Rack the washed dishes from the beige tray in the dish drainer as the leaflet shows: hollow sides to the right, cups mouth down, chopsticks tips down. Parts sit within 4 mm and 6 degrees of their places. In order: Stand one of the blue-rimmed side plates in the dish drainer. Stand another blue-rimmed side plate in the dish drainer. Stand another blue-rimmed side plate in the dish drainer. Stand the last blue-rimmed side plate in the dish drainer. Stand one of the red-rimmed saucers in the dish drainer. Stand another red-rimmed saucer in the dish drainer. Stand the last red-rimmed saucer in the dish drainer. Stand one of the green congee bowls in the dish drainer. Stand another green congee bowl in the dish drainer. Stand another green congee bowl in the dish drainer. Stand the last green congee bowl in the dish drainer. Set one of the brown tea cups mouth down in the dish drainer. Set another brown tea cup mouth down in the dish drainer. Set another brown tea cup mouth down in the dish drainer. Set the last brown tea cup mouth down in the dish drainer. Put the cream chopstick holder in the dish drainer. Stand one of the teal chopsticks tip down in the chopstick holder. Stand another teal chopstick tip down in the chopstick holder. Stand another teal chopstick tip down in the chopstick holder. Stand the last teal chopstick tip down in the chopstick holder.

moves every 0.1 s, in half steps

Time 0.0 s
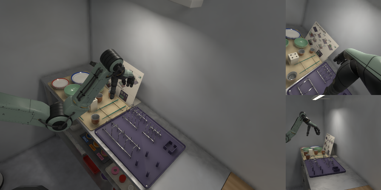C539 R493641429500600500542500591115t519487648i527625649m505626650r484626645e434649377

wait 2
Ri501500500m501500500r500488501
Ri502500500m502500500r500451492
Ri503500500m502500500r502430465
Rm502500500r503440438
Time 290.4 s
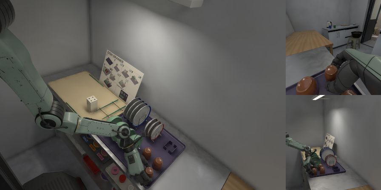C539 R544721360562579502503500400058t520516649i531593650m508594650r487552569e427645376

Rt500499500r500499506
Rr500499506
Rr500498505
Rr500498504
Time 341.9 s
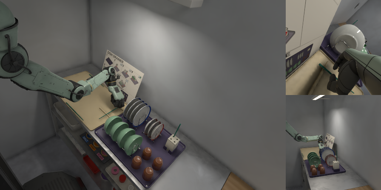C539 R487725482489598487575500433008t522536628i524574630m507552589r487548579e431656431

R504526495500496500500t500502499i500498499m500500498r500500498
R504522497500496500500t500499500i500501500m500500501r499500500
R503516499t500501500
R500512500m500500502
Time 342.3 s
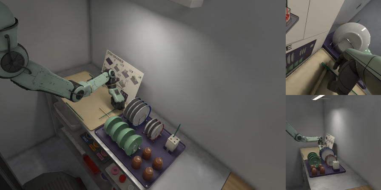C539 R488729482489598486576500435007t522537628i524575630m508552590r486548579e431656431

R500510500
R500508500
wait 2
R500500500t500501500i500499500
Rt500505500i500495500
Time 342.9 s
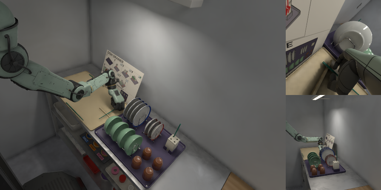C539 R488731482489598487576500435007t522538628i524575630m508552590r486548579e431656431

hold
Ri501495500
Rt500502500i501495500
Rt500502500i501495500
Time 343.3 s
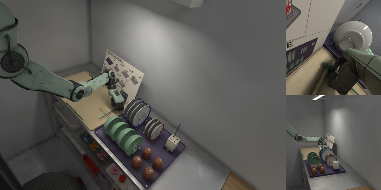C539 R488731482489598487576500435000t522542628i525569631m508552590r486548579e431656431

Rt500503500i500495500
Rt500503500i500495500
Rt500499500i499500500
Rt500501499i500498499m500500499r500500499
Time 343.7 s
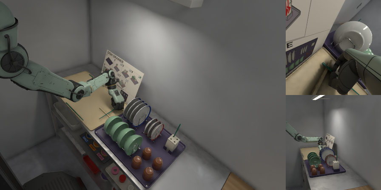C539 R488731482489598487576500435000t522544629i525565631m508552590r486548579e431656431

Ri501498498m500500496r500500496
Rt501503499i501497499
Rm500500496r500500496
Ri500498499m500500496r500500497
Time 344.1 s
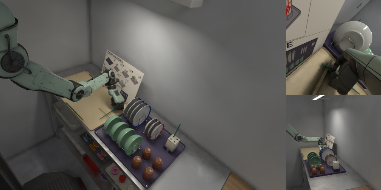C539 R488731482489598487576500435000t522544628i525565631m508552586r486549575e431656431

Rt500503499i500497499m500500496r500501497
R500498500m500500496
R500490500m500501497r500501498
R500480500
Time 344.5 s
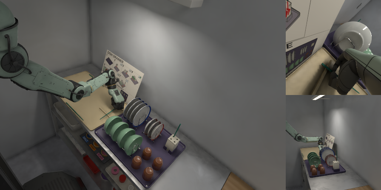C539 R488730482489598487576500435000t522544628i525564631m508553581r486550572e431656431

R500462500
R501446498
R501438498
R500436496503498499500
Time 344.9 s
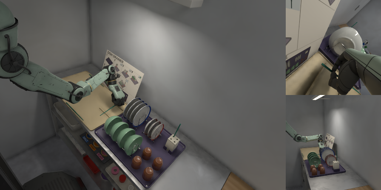C539 R488719482489599487576500435000t522544628i525564631m508553580r486550571e430657429

R496442489508496497500
R494452480513496495500
R498454471518496495500
R505450465519494493500
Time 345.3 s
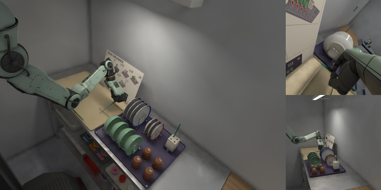C539 R488707478493600497578504438000t522544628i525564631m508553580r486550571e427664420

R511448463519494491500
R518440456521494492500
R531428448524492491500
R539420445524492491500
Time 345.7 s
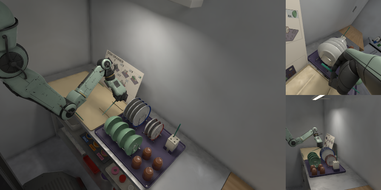C539 R492693469499599514582509443000t522544628i525564631m508553580r486550571e425670409

R545418441524494491500
R550420440524494491500
R556422440522494490500
R558424441522494490500
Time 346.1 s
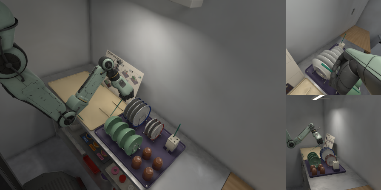C539 R503674457504594532585514450000t522545628i525564631m508553580r486550571e429672401

R560426442521494492500
R562428443519494491500
R566430443519494491500
R569430442522494490500
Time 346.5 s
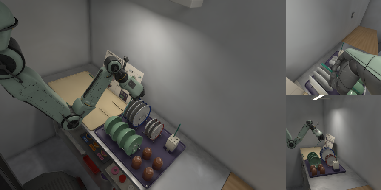C539 R517658445507588548589516457000t522545628i525564631m508553580r486550571e438670396

R571434443522494490500
R574438442521494492500
R574442442521494492500
R578444441522494490500
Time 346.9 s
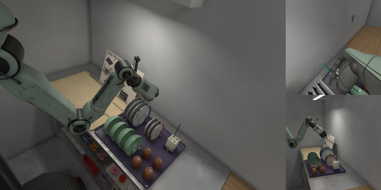C539 R534643433509578562592517465000t522545628i525564631m508553580r486550571e451666388

R580448442525494489500
R584456442527494490500
R589464442527494490500
R590476445527494488500
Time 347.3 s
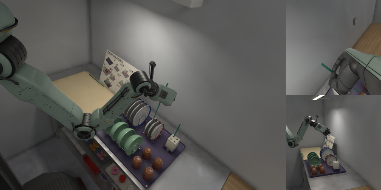C539 R553632420510564576595517473000t522545628i525564631m508553580r486550571e462660377

R587488450527494488500
R577500458527496490500
R563512470522496490500
R557528478522496490500
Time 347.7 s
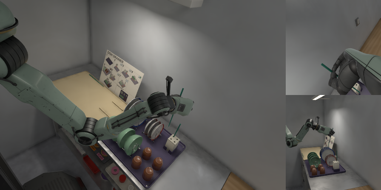C539 R570631411509547588597514482000t522545628i525564631m508553580r486550571e467657368

R559548481525494489500
R558566485527494490500
R551578491526496492500
R540584499521498492500
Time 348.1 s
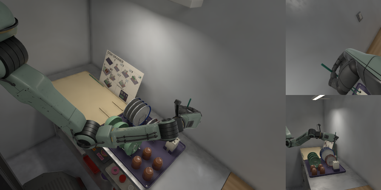C539 R583642408506529596599510490000t522545628i525564631m508553580r486550571e468656364

R526580506517498492500
R516572508513498495500
R512558508511500496500
R510542507508500497500
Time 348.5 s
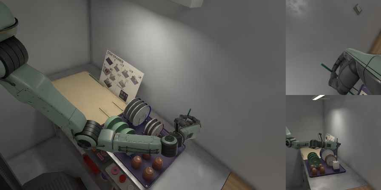C539 R587657409506517598600506493000t522545628i525564631m508553580r486550571e468655363

R505524504
hold
hold
hold
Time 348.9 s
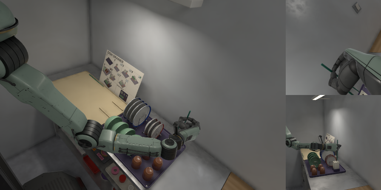C539 R588660409505516599600506493000t522545628i525564631m508553580r486550571e469655363

R498512504
R498522504
R496518503
hold
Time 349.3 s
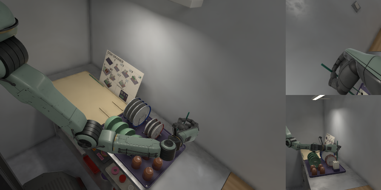C539 R588663410506516599600506493000t522545628i525564631m508553580r486550571e468655364

hold
R500498500
hold
hold
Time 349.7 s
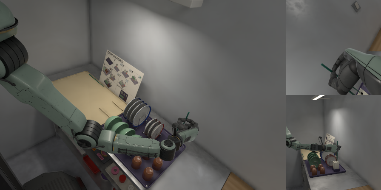C539 R587663410506516599600506493000t522545628i525564631m508553580r486550571e468655364

R500504496
R499508493
R500510496
R502510501
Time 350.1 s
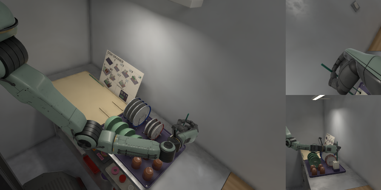C539 R587665409506516599600506493000t522545628i525564631m508553580r486550571e468655363

R503510504
R503510504
R503510504
R501510503
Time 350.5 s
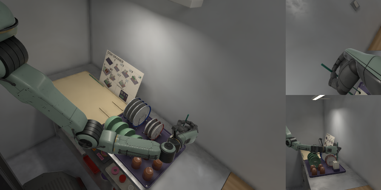C539 R588667410505516599600506493000t522545628i525564631m508553580r486550571e469655364

R498512499
R497510496
R497506496
hold
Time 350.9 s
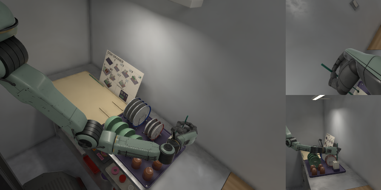C539 R588669409506516599600506493000t522545628i525564631m508553580r486550571e469655363

hold
hold
R501520503
R501538503499500502500t501503500i500497498
R502546501
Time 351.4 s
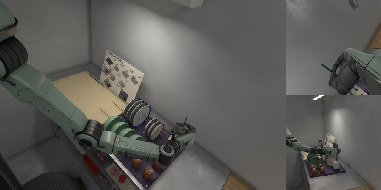C539 R588673409505516599600507493000t522545629i525564631m508553580r486550571e470654363

R502546501501500503500
R501546498
R502544496502500501500
R500538496
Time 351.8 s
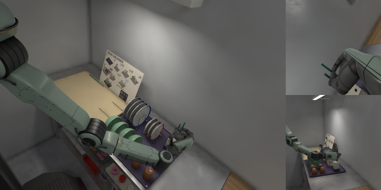C539 R588683409505515599599508494000t522545629i525564631m508553580r486550571e474650363

R499530497
R501524498500500500500
R501516498
R499510497500500500500
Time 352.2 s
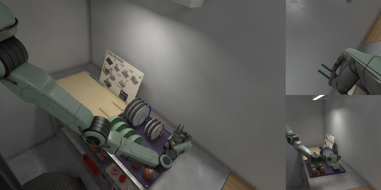C539 R588689408505514599600508494000t522545629i525564631m508553580r486550571e478646362

hold
R500500500
hold
Rt501502499
Rt500501500i500499500
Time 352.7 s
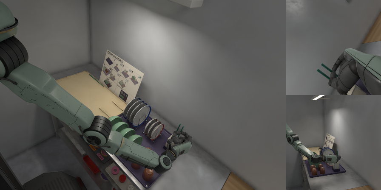C539 R588689408505514599600508494000t522545629i525564631m508553580r486550571e478645362

Rt500499500i500501500
hold
Rt500499500i500501500
Rt500498500i500502500
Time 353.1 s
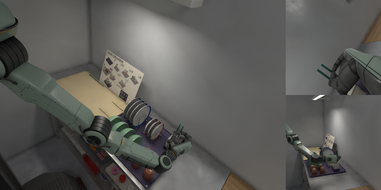C539 R588689408505514599600508494000t522544629i525565631m508553580r486550571e478645362

Rt500497500i499505500m500500502r500499502
Rt500494500i499508500r500499505
Rt500496500m500500503r500499506
Rt500499500m500500503r500500505
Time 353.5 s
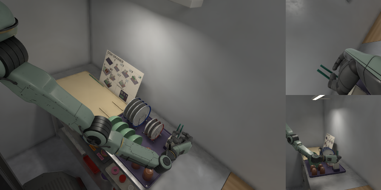C539 R588689408505514599600508494005t522539629i524573631m508553582r486549576e478645362

Rr500500504
Ri500500499m500500503
hold
Rm500500503
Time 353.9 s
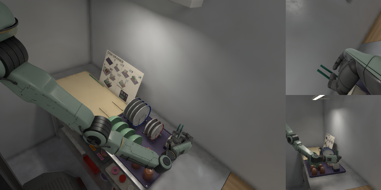C539 R588689408505514599600508494004t522540629i524574630m508553586r486549580e478645362

Rm500500503
hold
R500498500m500500502
R499494497
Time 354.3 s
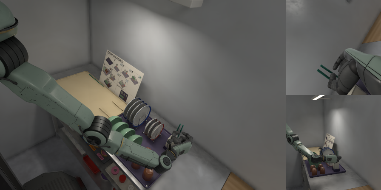C539 R588689408505514599600508494004t522540629i524574630m508553588r486549580e478645362

R499488493
R499476482
R498464475
R498464475
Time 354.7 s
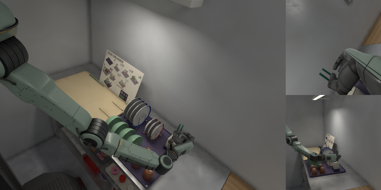C539 R588684405505514599599508494004t522540629i524574630m508553589r486549580e474649361

R499470479
R499482488
hold
hold
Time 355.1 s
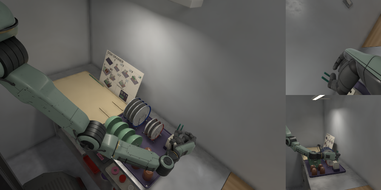C539 R588680402505514599599508494004t522540629i524574630m508553589r486549580e473651360

hold
hold
R500506509498500499500t500499499i500501500
R501514518496500500500t500498499
R501516521496500500500
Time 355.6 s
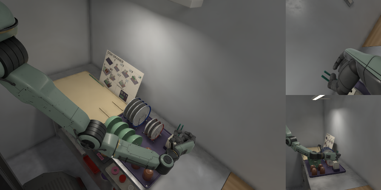C539 R588682404505516599600508494006t522539628i524574630m508553589r486549580e473651361

R500516520494500499500t500498500i499501500
R501514518
R501514516496500500500i500501500
R500512513t500499500i500501500
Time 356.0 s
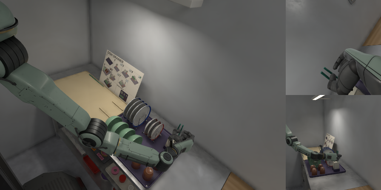C539 R588685408505519598600507494008t522537628i524575630m508553589r486549580e474650362

R499512511
R500512509
R500512509
R500512509
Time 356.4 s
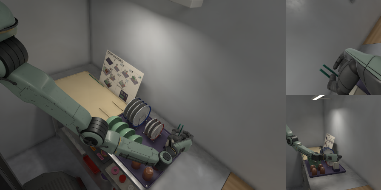C539 R588689410505519598600507494008t522537628i524576630m508553589r486549580e475649363

R501510507
hold
hold
hold
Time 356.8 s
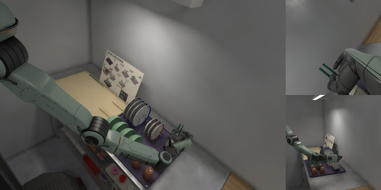C539 R588689411505520598600507494008t522537628i524576630m508553589r486549580e476648364

Rt500503500i500497500
Rt500505500i500495500
hold
Ri500495500
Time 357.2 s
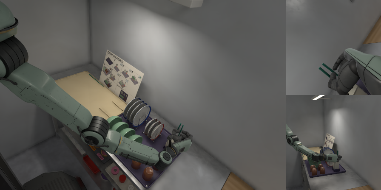C539 R588689411505520598600507494002t522541628i524572631m508553589r486549580e476649364

Rt500502500i500495500
Ri500495500
Rt500503500i500495500
Rt500504500i500495500
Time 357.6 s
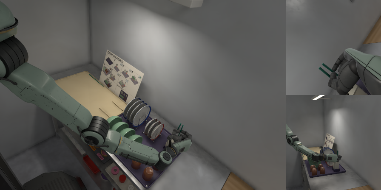C539 R588689411505520598600507494000t522543629i525566631m508553589r486549580e476649364

hold
Rt501500499i501498498
Rt501501498i501497497m500499497r500500497
Rm500500496r500500496
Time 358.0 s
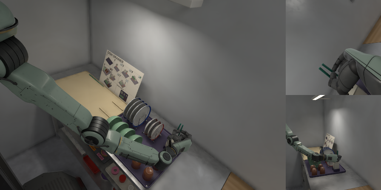C539 R588689411505520598600507494000t522543628i525565630m508553588r486549578e476649364

Rt500504499i500497499
Rm500500496r500500497
Rm500500496r500500497
Rr500500497
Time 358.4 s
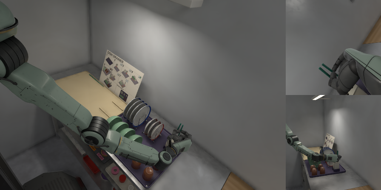C539 R588689411505520598600507494000t522544629i525565631m508553582r486549574e476649364

Rm500500497r500501497
R501500498502500501500
R499500493504500500500
R499502488507500499500
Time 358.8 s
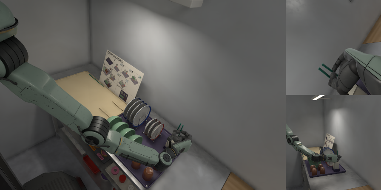C539 R588689410505517598600507494000t522544629i525565631m508553580r486550571e476648363

R501502487509500500500
R501500489506500501500
hold
hold
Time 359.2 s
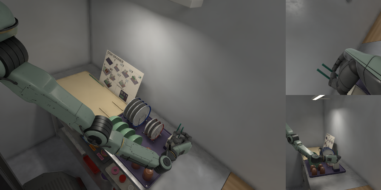C539 R588689408505514599600508494000t522544629i525565631m508553580r486550571e479644362

hold
Rt500501499i500498499
Rt501500500i500499500
Rt500499500i500501500
hold
Rt500499500i500502500
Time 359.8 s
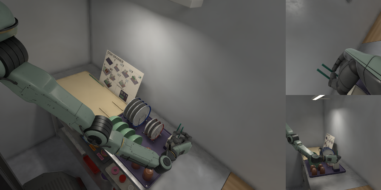C539 R588689408505514599600508494000t522543629i525566631m508553580r486550571e479644362

Rt500498500
Rt500495500i499505500m500500501
Ri499507500m500500505r500499504
Rt500498500m500500503r500499506
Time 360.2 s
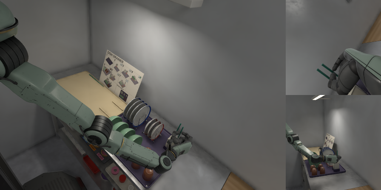C539 R588689408505514599600508494003t522539629i524570631m508553582r486549572e479644362

Rm500500503r500499506
Rt500501500m500500503r500500504
Ri500500499m500500505
Rm500499504r500500502
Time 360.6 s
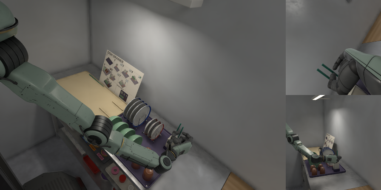C539 R588689408505514599600508494004t522539629i524573631m508553587r486549579e479644362

Rm500500503
hold
hold
R501496498
R501492494
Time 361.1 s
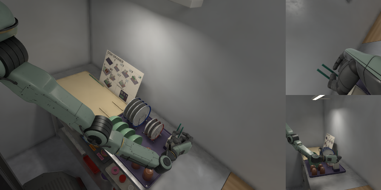C539 R588689408505514599600508494004t522540629i524573630m508552589r486548580e479645362

R500482487
R497470479
R497464474
R498466477
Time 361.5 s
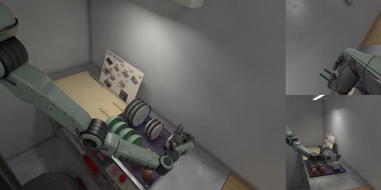C539 R588683404505514599600508494004t522540629i524573630m508552589r486548580e475649360

R499476484
hold
R500498500
hold
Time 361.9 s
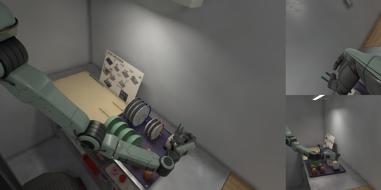C539 R588680402505514599600508494004t522540629i524573630m508552589r486548580e473650359

hold
R501476507491498496500t500498500i500502500
R501454516482494492500
R495444524476490489500t500496500i499504500
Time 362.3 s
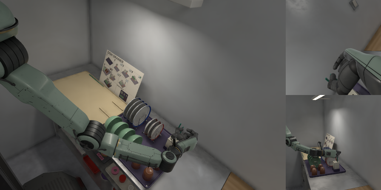C539 R588674404503523597600503497007t522538629i524575630m508552589r486548580e472651360

R487442529472488489500t500498500i499501500
R475446535470488488500t500496500i499504500
R462454544471488487500t500498500i500501500
R445464552471486487500t500495500i499505500
